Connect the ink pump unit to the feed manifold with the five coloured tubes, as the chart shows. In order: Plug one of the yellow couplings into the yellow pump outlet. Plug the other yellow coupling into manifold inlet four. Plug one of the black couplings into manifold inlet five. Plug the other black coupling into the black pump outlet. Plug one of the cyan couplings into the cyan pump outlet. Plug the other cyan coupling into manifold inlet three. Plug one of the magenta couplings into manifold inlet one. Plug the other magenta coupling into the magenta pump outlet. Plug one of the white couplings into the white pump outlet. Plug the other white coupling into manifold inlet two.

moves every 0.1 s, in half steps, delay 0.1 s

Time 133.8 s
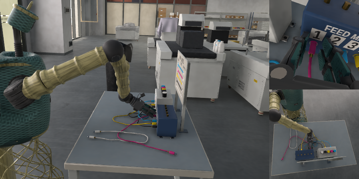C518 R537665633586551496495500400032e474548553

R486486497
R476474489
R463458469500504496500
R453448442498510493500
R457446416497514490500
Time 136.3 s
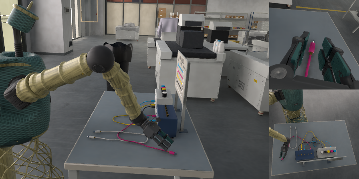C518 R552669537576551460454500411032e466548494

hold
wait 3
R499498504
hold
hold
R500500500500500500491
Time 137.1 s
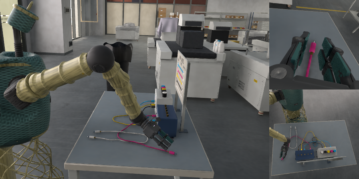C518 R552669538576551460454500411032e466548494

hold
R503502499
R505504498
R505506498498502499500
R505506498
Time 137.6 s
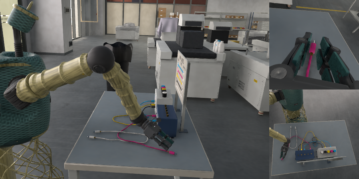C518 R553670537576551460453500411023e467548494

R505504498
R503504497500502500500
R503504497
R505506498
R504508500
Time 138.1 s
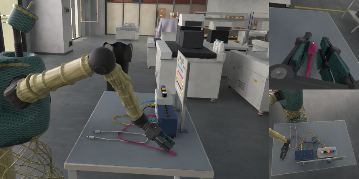C518 R554672536576551459452500412023e468550495

R503508499
R501506498
R501508496
R501508496
R503508499
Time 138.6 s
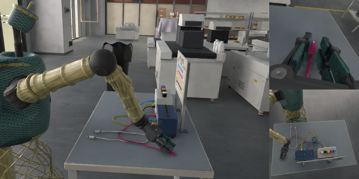C518 R555674535576551459452500412023e469552495

R503508499
R503508499
R500498500
hold
hold
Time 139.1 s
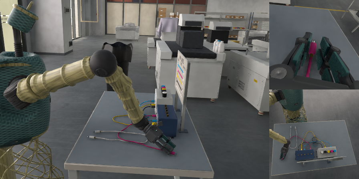C518 R556675535576551459452500412023e469553495

hold
hold
R499500502
R499500502500500500477
hold
hold
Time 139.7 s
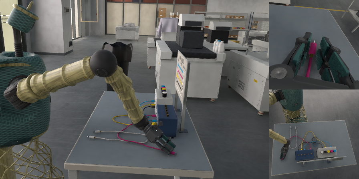C518 R556675535576551459452500412018e469553495

hold
hold
hold
R495484502
R490466505
R481440516498498499500
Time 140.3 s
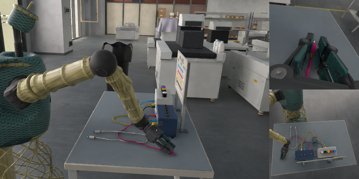C518 R555674535576551459452500412014e469552495

R475420533499496497500
R471412555498496495500
R471410572498494493500e477442532
R472418586496492494500e481444546
R473426595496490494500e487452553
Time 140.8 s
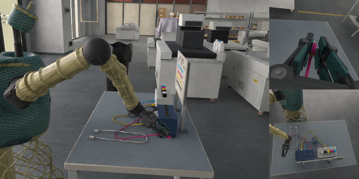C518 R549654547579548462456501410014e462538497

R475436602498490493500e493460559
R477444607498488493500
R478454611498488495500
R477460613497488497500
R478466616497488497500
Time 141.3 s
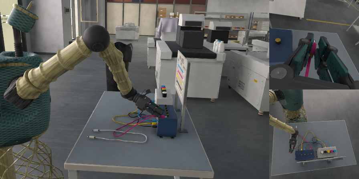C518 R542637575585542469465500406014e460528513

R479472618499488497500e499484583
R480480621500488500500
R480486623499488502500
R480494621499488502500
R483500620499488502500
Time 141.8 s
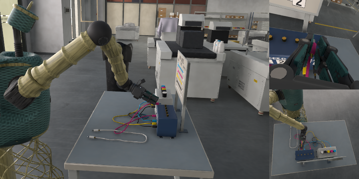C518 R536630607588541477475499403014e460525535

R482504621501488503500e501512582
R482510623502488505500e501516582
R484516622502488507500
R486522618502488507500
R486530617502490505500
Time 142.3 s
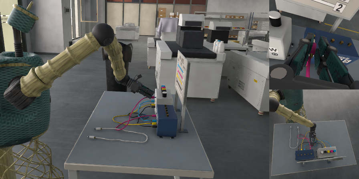C518 R531632640588545486485498401014e462529558

R488534617502490505500
R491540616502490505500
R492546612502492505500e503552584
R496554607501494503500e499558587
R499558604e497568587
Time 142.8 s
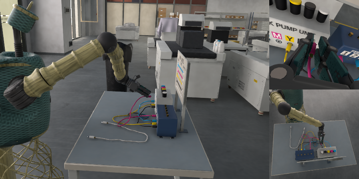C518 R528643672586550493493499400014e463542580

R504564593e498574580
R511568579e499578572
R517562558e499568553
R518554537
R517536517
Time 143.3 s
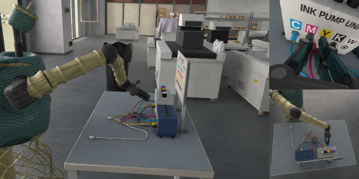C518 R530660696586551494494499400014e463561601

R513522505
R509508499
hold
R501500498
hold
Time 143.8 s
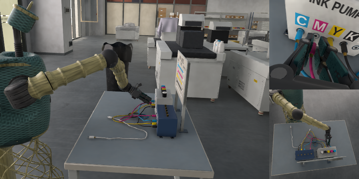C518 R533666698586550495495499400014e463567604

R500500500
hold
hold
R501500498
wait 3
R502498501
R506498500
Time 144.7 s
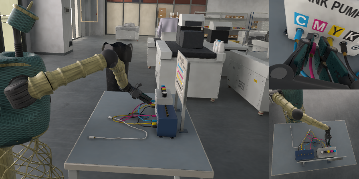C518 R533666698586550495495499400014e464567604

R509496499500498500500
R509496499
R509498499
R509500499
R511500500
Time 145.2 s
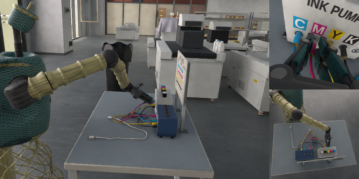C518 R535665698586550496495499400014e464567603

R511500500
R511500500503500499500
R513500499
R515500499
R517500500
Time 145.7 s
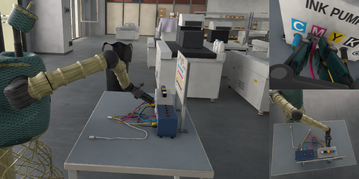C518 R538665698586550496495500400014e465568603

R517500500
R520500499
R522500498
R524500498
R529500498
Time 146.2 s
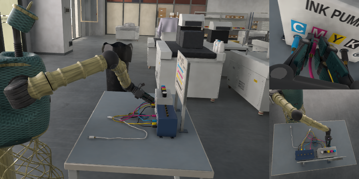C518 R539665698586551496495500400014e465569602

R524500498
R529500498
R531500497
R502502501500500500500
R503502499501500498500
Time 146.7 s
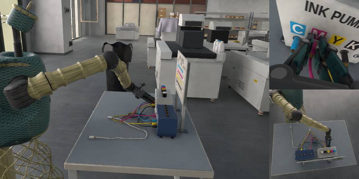C518 R540665698586552496495500400014e465570602

hold
hold
hold
hold
R501498498499500497500
R496498499
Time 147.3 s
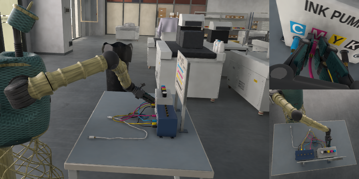C518 R539665698586551496496500400014e465569602

hold
hold
R498498499500500500500
hold
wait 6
R500500500500500500518
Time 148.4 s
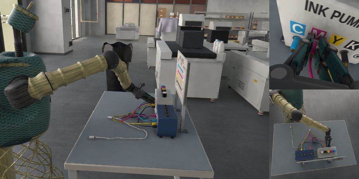C518 R539665698586550497496500400014e465569602

hold
hold
hold
R496496499
R487488500
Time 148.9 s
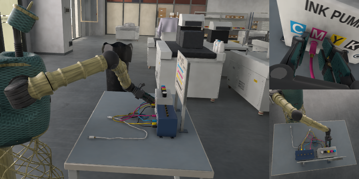C518 R539665698586550497496500400032e465569602

R475478497499496502500
R462470492499482508500
R453464482501466515500
R450466475499452519500
R447472471499444519500
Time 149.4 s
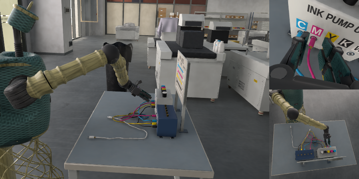C518 R530658695582556512514500401032e466559593

R448480468498440516500
R451484467497438514500
R451486465496434509500
R452488463495432507500
R453490459496432505500
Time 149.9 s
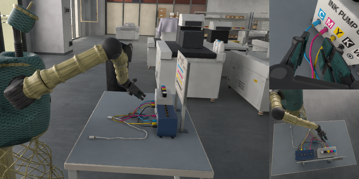C518 R517653686557565550565501424032e471546563

R452492458497432501500
R452494456496430499500
R455498455496430499500
R455498455497430497500
R454498453499430497500
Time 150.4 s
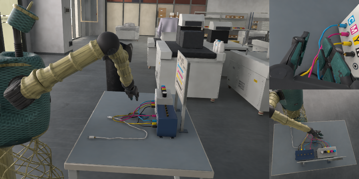C518 R504651675518567572598498478032e469537544

R454500451500430500500e491486484
R454502451500430500500e500500487
R453504448501428503500
R453506448502428505500
R452510446505430508500
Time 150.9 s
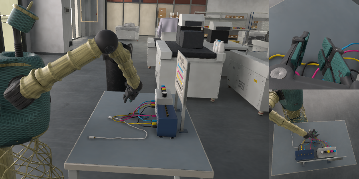C518 R491651662471566569591496541032e467535539

R451512443506432513500
R448516440508434518500
R444522438510440519500
R440538439507460515500
R442548444503478510500
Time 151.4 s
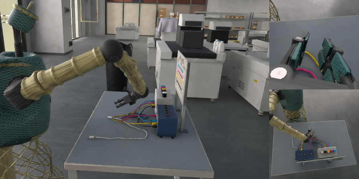C518 R477656646430555545554499584032e474546538

R453554461
R468550482
R482540496
R494524500e509520499
R497510501e505512498
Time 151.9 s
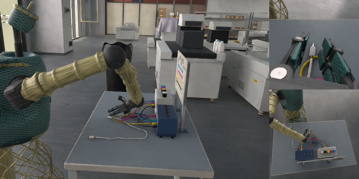C518 R468669639426553541549500587032e477553535

Re500502500
hold
hold
R500500500
R499502502501498498500
R500504504499496497500
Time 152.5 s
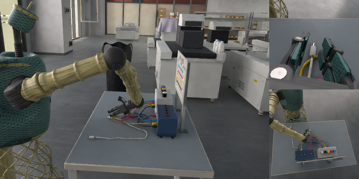C518 R468669639426553541549500587032e478554535

R500506506499496497500
R500506506500496496491
R499506504
R497508503
R497510503
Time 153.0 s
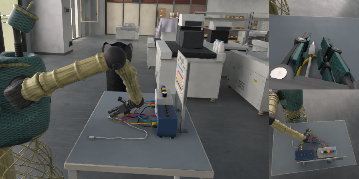C518 R467671640426555539546499589023e478554538

R497510503
R495510502
R494510504
R496508505
R497508503
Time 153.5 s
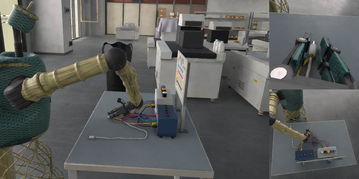C518 R466674641426555539546499589023e478556539

hold
R500500500
hold
hold
hold
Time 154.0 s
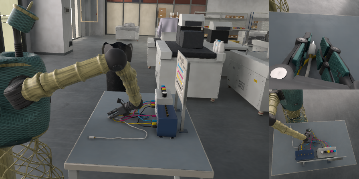C518 R466674642426555539546499589023e479557540

hold
hold
R498500499500500500477
hold
hold
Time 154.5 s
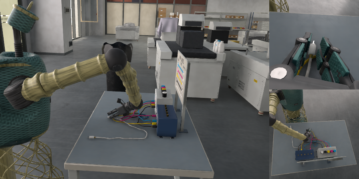C518 R466674641426555539546499589018e479557539

hold
hold
hold
R502486501498500499500
R505472504499504497500
R514462509496522492500
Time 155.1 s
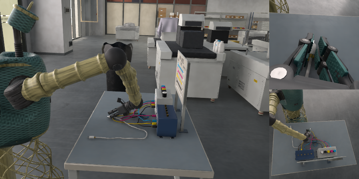C518 R467672642427556539546499589014e478556539

R522458515493540485500
R533458519492554482500
R541466522492562482500
R547474524494566487500
R548478525495568490500
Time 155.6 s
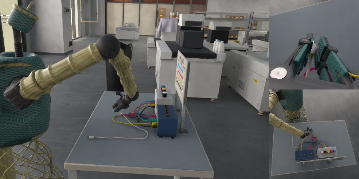C518 R475662646457567561579496561014e470540532

R548482525498568493500
R550486527500568496500
R550490525501570498500
R551492523502570501500
R549494523504570501500
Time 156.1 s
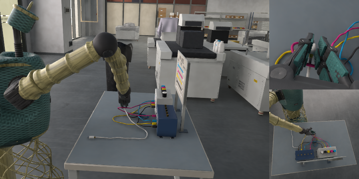C518 R489658653503569573600494501014e468537524

R551494523506570502500e536574473
R552496522506568502500
R551498523506568500500
R551500523507570498500
R554502522508570496500e526544563
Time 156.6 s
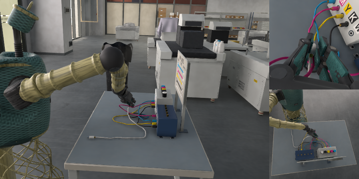C518 R502657659545566560581498441014e476552521

R554504522507568494500
R551504523506566489500
R554508522506564485500
R557510519504562482500
R555516518505560481500
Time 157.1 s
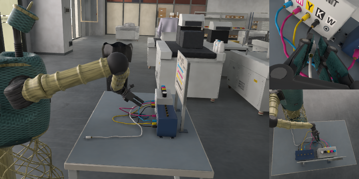C518 R517658664577558526532499405014e481562542

R551520517504552478500
R546522513501538479500
R538524508501526485500
R526522503
R516516502501504498500
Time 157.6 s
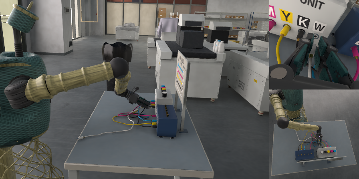C518 R529664667589545496496499400014e481573566

R508510501
hold
hold
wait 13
R503498499
R505498498
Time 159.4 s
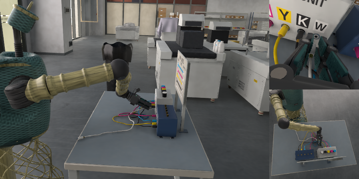C518 R531665667589545495495500400014e481575567

R508498496
R508498496501500498500
R508496496
R508496496
R509498499
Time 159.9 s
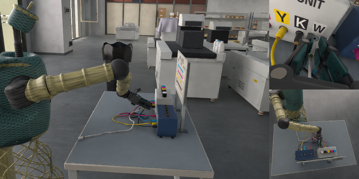C518 R533665666589545496495500400014e481575566

R511500500
R511500500
R511500498
R511498500
R513500500
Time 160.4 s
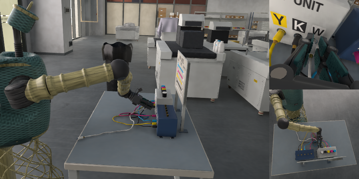C518 R535665666589545495495500400014e481575566

R515500499
R517500500
R519498501
R522500500
R523500500
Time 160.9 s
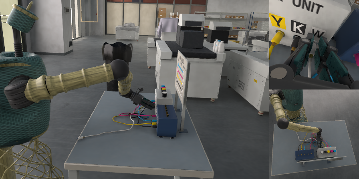C518 R537664666589546495495499400014e482575565

R526500499
R522500498
R524500498
R529502498
R530502499
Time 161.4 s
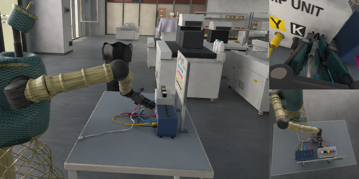C518 R538664666588547496495500400014e482576565

R502502501500500500500
R502502501501498498500
hold
hold
hold
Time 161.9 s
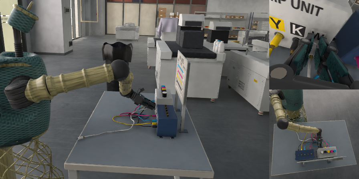C518 R539664666589546496496500400014e482576565

hold
R501500498500500496500
R496500499
hold
R496500499
